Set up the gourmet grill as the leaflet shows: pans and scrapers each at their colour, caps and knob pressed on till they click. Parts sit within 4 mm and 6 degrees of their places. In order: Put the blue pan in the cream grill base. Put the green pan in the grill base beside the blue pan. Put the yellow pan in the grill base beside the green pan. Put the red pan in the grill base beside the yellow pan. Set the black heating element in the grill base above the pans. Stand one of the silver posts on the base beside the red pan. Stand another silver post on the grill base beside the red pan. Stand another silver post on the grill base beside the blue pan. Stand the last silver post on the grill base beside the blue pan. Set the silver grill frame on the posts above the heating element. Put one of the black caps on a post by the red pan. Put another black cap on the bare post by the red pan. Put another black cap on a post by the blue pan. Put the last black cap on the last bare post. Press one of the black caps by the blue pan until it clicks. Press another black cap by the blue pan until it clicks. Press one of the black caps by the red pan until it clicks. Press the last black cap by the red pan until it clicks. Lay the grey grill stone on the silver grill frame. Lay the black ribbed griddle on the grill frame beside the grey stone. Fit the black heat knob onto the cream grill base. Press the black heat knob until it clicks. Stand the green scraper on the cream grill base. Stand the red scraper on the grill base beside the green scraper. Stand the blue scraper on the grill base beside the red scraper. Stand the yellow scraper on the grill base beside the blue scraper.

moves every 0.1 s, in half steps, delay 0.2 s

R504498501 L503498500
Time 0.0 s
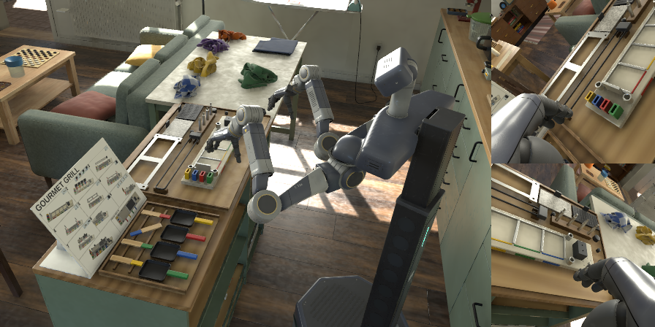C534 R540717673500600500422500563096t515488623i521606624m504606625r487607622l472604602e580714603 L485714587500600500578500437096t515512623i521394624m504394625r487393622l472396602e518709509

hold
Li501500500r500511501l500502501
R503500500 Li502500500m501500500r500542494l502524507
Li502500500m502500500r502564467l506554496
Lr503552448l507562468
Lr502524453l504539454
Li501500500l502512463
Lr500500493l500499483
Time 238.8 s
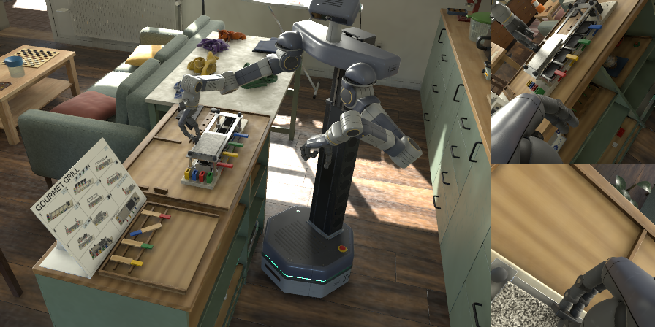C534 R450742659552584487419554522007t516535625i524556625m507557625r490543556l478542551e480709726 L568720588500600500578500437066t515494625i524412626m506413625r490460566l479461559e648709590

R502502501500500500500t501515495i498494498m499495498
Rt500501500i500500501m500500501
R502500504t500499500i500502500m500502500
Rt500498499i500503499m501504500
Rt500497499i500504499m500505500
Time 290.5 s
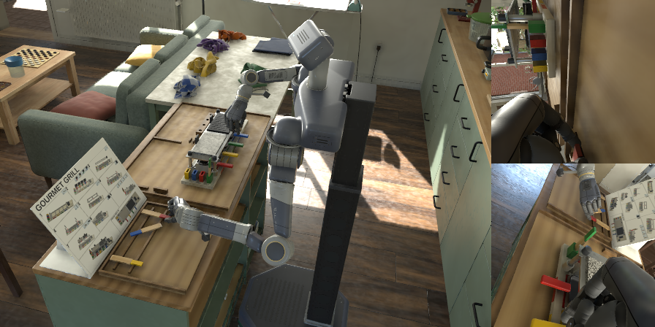C534 R494737663500600500450500413000t521544580i518545623m506543575r490540566l477539559e576687716 L433772563427564525471505404004t515467624i516441625m507456569r490460561l479460555e530741496

L502476501
L503456502500502497500m500500497r500499497l500500498e485482479
L509446511499504487500e463470469
L512446524499504477500m500500497l500499498e443464469
L514456532499506470500e433462476
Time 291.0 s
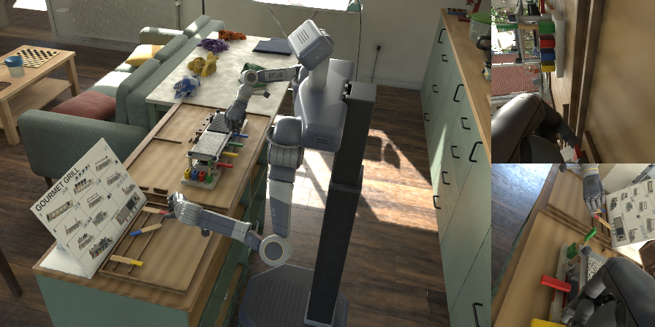C534 R494737663500600500450500413000t521544580i518545623m506543575r490540566l477539559e576687716 L434764565431567526470506405004t515467624i516441625m507456565r491459557l479460552e526737492

L514466535499506467500m500499498r499499499e429462486
L514470535499506464500e429464493
L517470534500506466500e431466500
L515472533499506467500
L514472535499508467500
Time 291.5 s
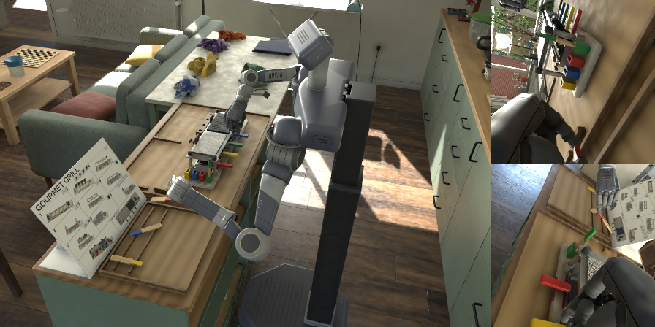C534 R494738663500600500450500413000t521544580i518545623m506543575r490540566l477539559e576687716 L438755574456586528468514406004t515467624i516441625m507455563r490458556l478459551e507727488

L514470535499508467500
L514472535499506467500
L516472536497506466500
L516472536499506464500e445470529
L514472535500506466500e448472531
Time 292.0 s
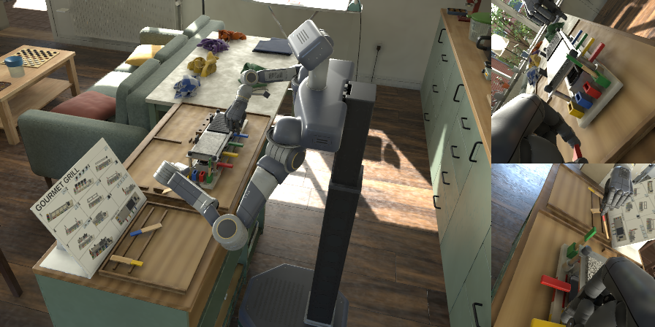C534 R494738663500600500450500413000t521544580i518545623m506543575r490540566l477539559e576687716 L443748583485595528468522408004t515467624i516441625m507455563r490458556l478459551e493720492

L514474535499506467500
L514474535499506467500
L514474535499506467500
L514474535497508466500
L516474536497508466500
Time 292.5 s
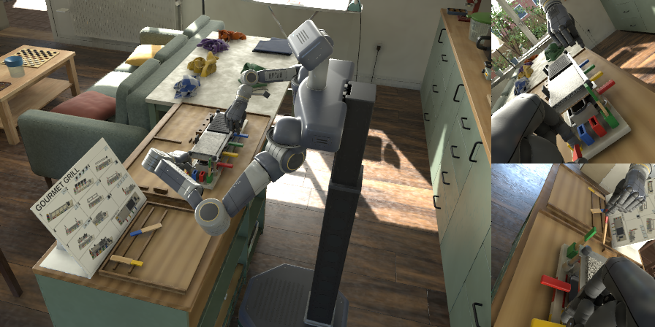C534 R494737663500600500450500413000t521544580i518545623m506543575r490540566l477539559e576687716 L448741593518595527471531410004t515467624i516441625m507455563r490458556l478459551e480714501

L516474536499506467500
L516476536499506467500e472488546
L514476535499506467500e475490548
L514478535499506467500e478494551
L515482533499506467500
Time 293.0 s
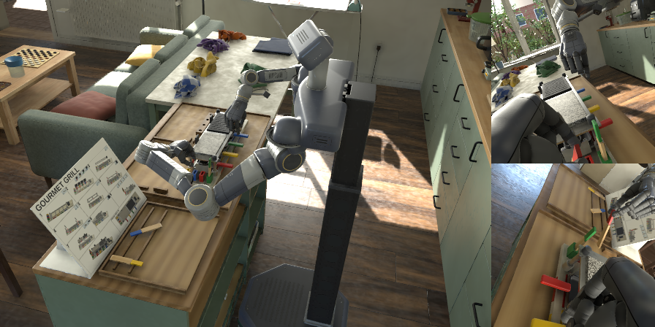C534 R494737663500600500450500413000t521544580i518545623m506543575r490540566l477539559e576687716 L453733605552582522477539411004t515467624i516441625m507455563r490458556l478459551e470710516

L515488531498506469500
L510508520498504479500t501489497i501509498r500499499l500499500
L506528509500502490500
L504522501
hold
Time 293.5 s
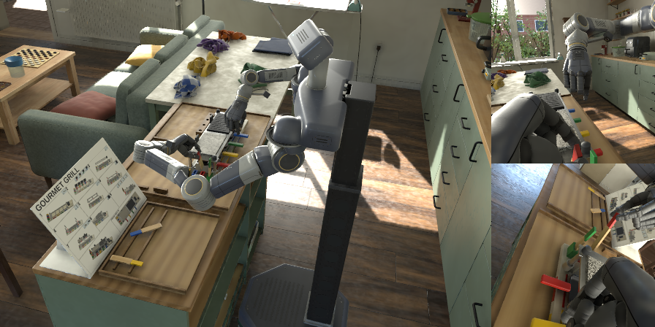C534 R494738663500600500450500413000t521544580i518545623m506543575r490540566l477539559e576687716 L456733612571568518482542411004t515466624i516440626m507455563r490458556l478458551e468712527

Li502511496
hold
L501500498
L498500496506500499500
L496502495508500499500
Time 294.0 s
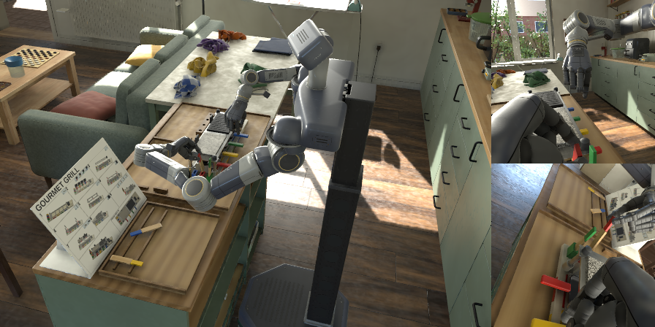C534 R494738663500600500450500413000t521544580i518545623m506543575r490540566l477539559e576687716 L457734612571568518482542411004t516466624i516440625m507455563r490457556l478458551e468713527

L499504494506500499500
L502504494
L500506490
L499510487
L499510484
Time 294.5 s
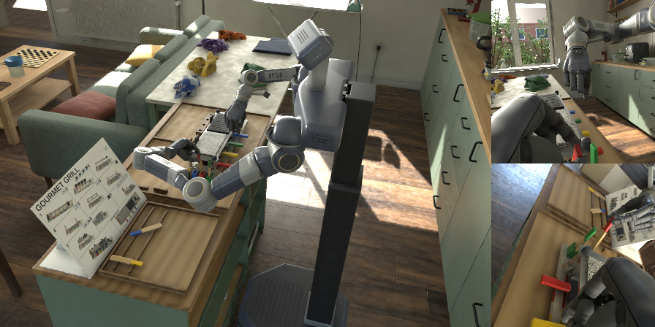C534 R494738663500600500450500413000t521544580i518545623m506543575r490540566l477539559e576687716 L456735610571567521483546413004t516466624i516440625m507455563r490457556l478458551e469714527

L499506487497500500500
L504500505485500504500e488478503
L508494526473500507500
L511494535466500510500
L512498538464500509500
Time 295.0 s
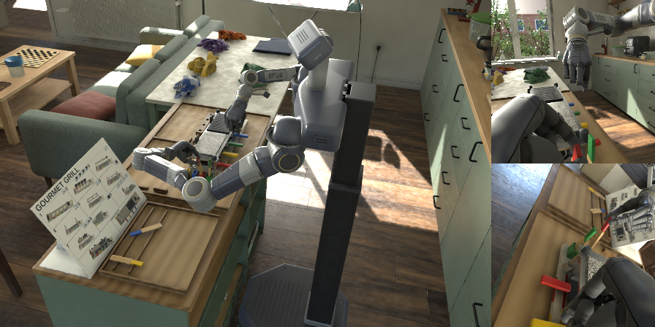C534 R494737663500600500450500413000t521544580i518545623m506543575r490540566l477539559e576687716 L456736610570570516482539410004t515467624i516441625m507455563r490457556l478458551e468713526

L512502538464500509500
L511506535469500509500
L508512523481500506500
L504520508e497494515
L503524500
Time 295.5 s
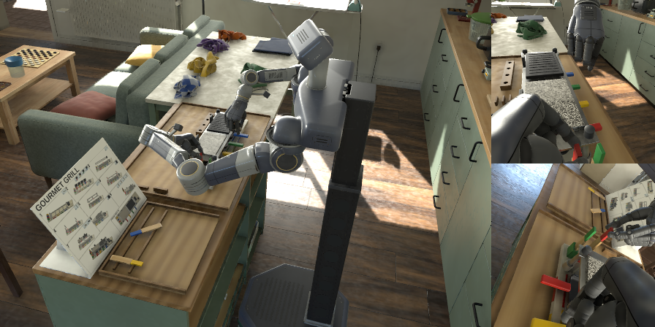C534 R494738663500600500450500413000t521544580i518545623m506543575r490540566l477539559e576687716 L458738620564576491480506402004t515467624i516441625m507455563r490457556l478458551e462702537

L501520496
L502512497
hold
hold
hold
